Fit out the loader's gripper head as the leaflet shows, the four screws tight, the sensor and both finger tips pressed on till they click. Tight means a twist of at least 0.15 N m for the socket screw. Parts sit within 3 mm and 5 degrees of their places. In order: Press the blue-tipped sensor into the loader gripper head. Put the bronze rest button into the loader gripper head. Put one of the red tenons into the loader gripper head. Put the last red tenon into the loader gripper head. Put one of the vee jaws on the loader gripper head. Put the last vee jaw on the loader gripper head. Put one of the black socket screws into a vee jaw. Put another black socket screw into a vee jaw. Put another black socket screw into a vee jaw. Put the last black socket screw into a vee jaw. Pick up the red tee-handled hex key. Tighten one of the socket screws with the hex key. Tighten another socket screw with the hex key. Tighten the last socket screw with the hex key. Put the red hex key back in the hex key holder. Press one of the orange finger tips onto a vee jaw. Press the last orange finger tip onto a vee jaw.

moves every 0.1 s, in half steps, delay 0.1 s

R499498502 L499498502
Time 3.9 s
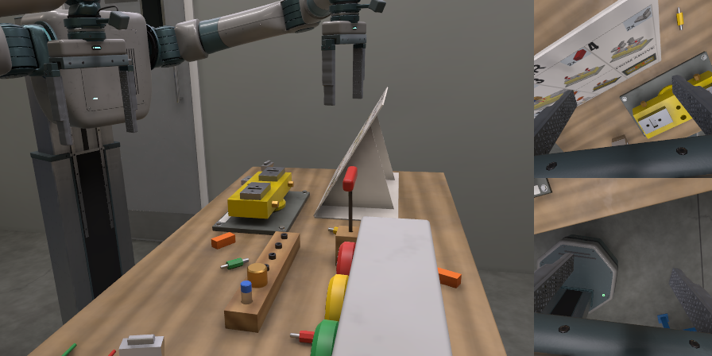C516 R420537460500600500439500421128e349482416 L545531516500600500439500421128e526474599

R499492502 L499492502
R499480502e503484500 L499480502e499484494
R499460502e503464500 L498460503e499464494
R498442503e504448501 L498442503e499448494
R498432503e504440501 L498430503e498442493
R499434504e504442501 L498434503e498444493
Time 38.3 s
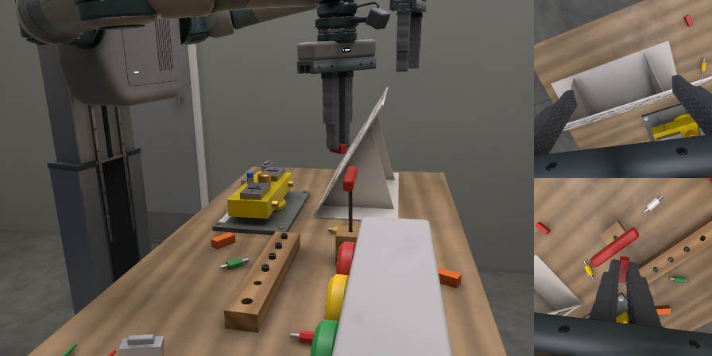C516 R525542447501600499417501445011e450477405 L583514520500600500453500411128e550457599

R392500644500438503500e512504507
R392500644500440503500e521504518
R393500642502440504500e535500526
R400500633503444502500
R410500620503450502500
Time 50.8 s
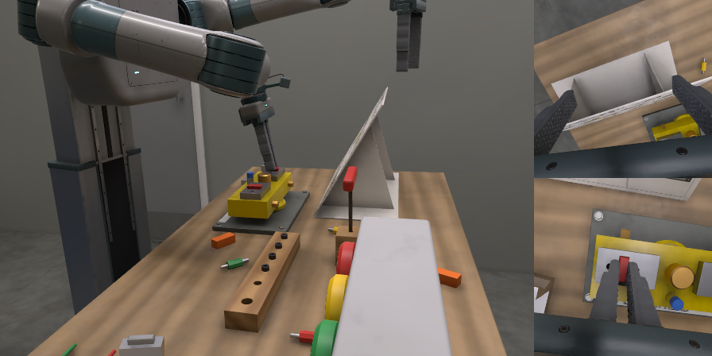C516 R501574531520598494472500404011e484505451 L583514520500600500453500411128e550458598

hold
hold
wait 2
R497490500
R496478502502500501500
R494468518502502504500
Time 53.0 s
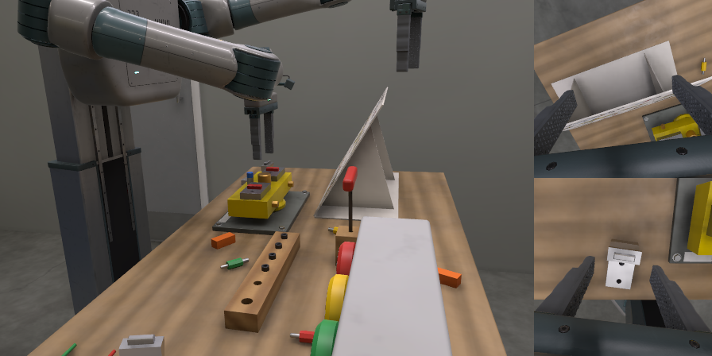C516 R496574570500600500459500409074e491510486 L583514520500600500453500411128e550458598

R498498499
hold
R498500499
R498510499
R498528499
R498554499
R497578498e483548500
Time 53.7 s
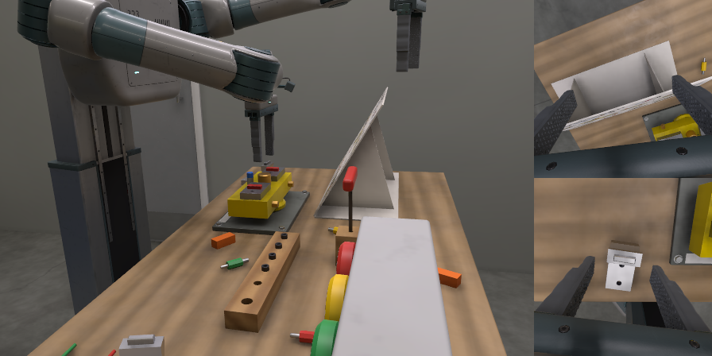C516 R496577570500600500459500409074e491511486 L583514521500600500453500411128e550458598

R497586498
R496580499
R498562499
R497542500
R498524499
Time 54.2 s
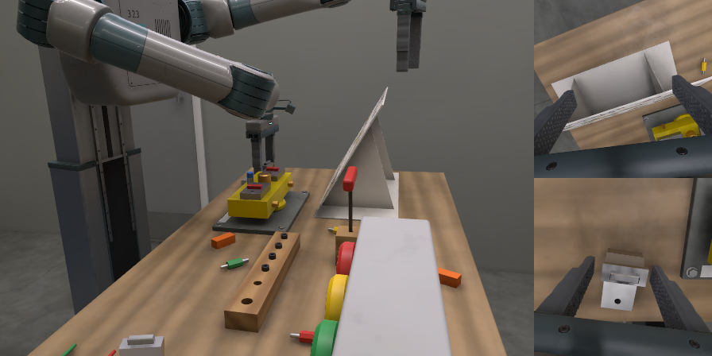C516 R496592570500600500459500409074e488519486 L583514520500600500453500411128e550458598

R498510499501500498460
R498502499501500498460
R498498499500500500460
R497498500500500500490
R497496500500502500490
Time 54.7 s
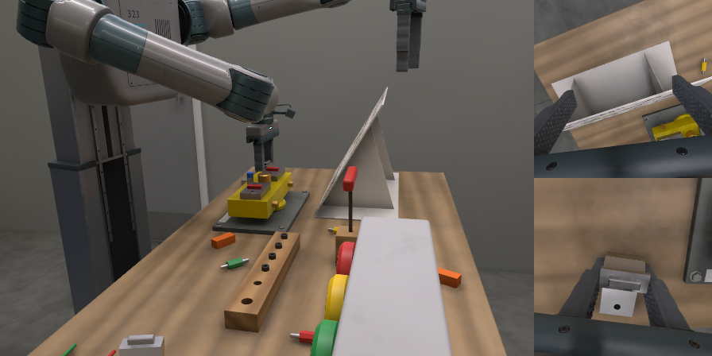C516 R496594570500600500459500409048e487521486 L583514521500600500453500411128e550458598

R497484500500506500490
R497468498500512500500
R497434490500528500500
R497404480500546500500
R500380460500568500500e509470462
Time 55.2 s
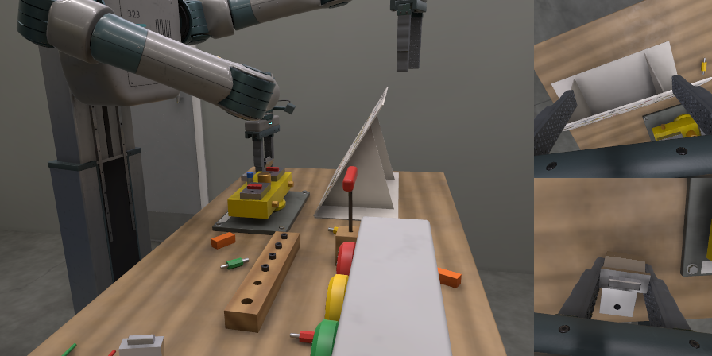C516 R496589570500600500451500413048e487520486 L583514521500600500453500411128e550458598

R501378438500582500500e512450441
R503390410500592500500e507444415
R505408386500598500500e503426390
R506430362500602500500e490432367
R506448349500602500500e474448355
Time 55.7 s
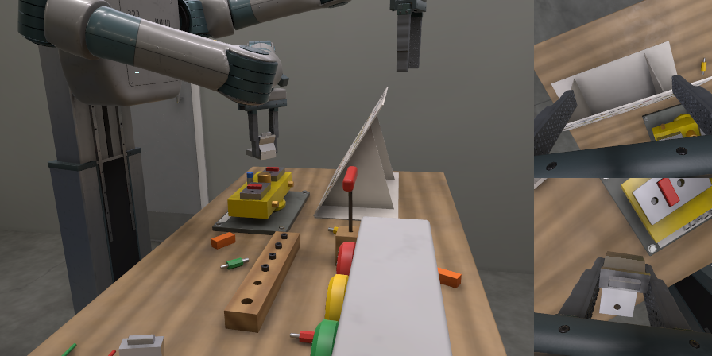C516 R497569555501600500411501454048e489511474 L583514521500600500453500411128e550457598

R506466349499594502500
R505480361499584502500
R504496385499570502500
R503506410500558500500
R500514440500542500500
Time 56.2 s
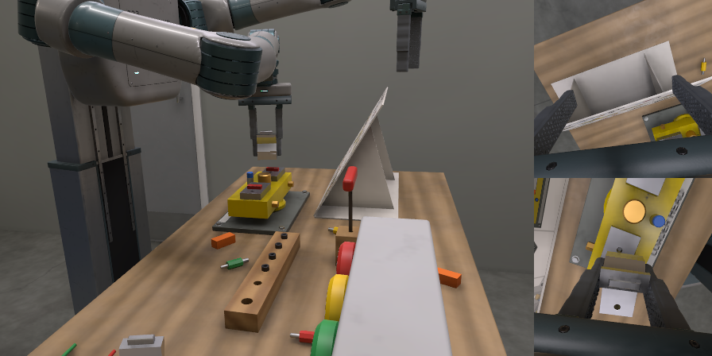C516 R499565528500600500401500511048e482505448 L583514520500600500453500411128e550458598

R499514464500528500500
R498510483500516500500
hold
hold
hold
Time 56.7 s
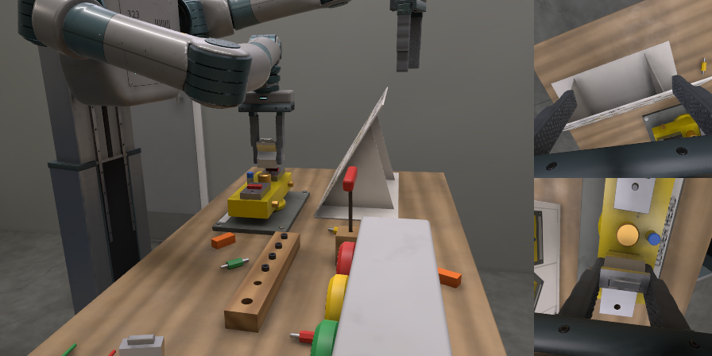C516 R499568522500600499404500528048e478508441 L583514521500600500453500411128e550458599

hold
R497500498
R497506498
R497510498
R497512498
R497514500
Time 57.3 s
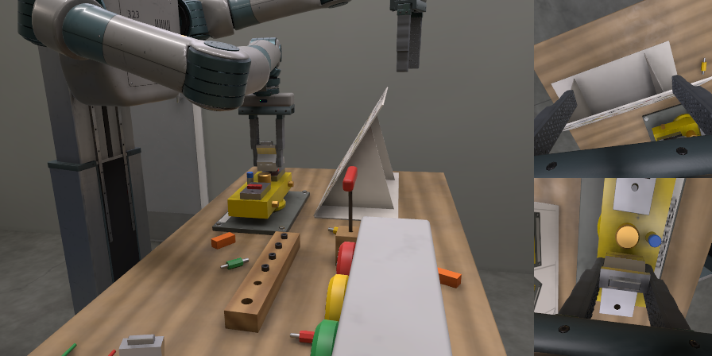C516 R499570522499600499404500528048e477509441 L583514520500600500453500411128e550458598

R497516500
R497512500
hold
hold
hold
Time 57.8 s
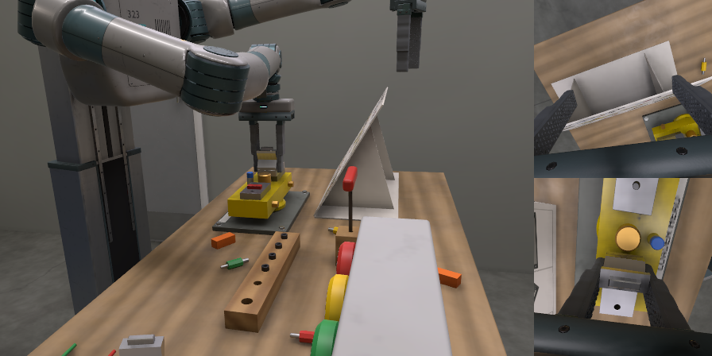C516 R499573522500600500404500528048e477511441 L583514520500600500453500411128e550458598

R497502500498500499512
hold
hold
hold
R497496498
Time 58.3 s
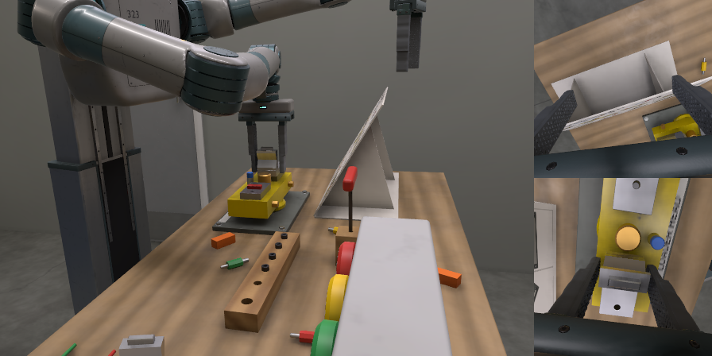C516 R499573522500600499404501528060e477511441 L583514521500600500453500411128e550458598

R497486498
R497470498
R497444500
R497422500
R497414500e518430496
R495420494e514416485
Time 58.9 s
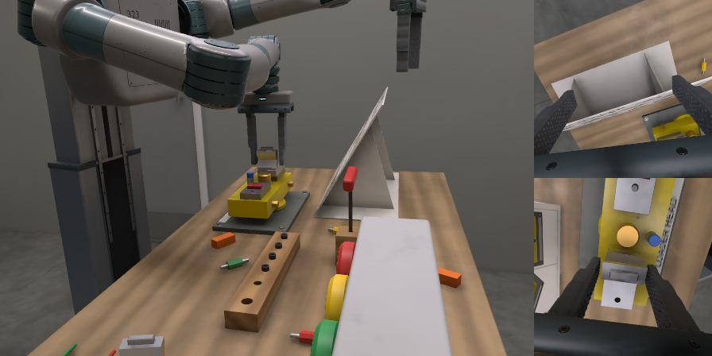C516 R499565522501600499404501528060e479504441 L583514520500600500453500411128e550458598

R490442473e498428469
R484464445502498501500
R475482406502496501500
R469490374502494501500
R462494351500492500500
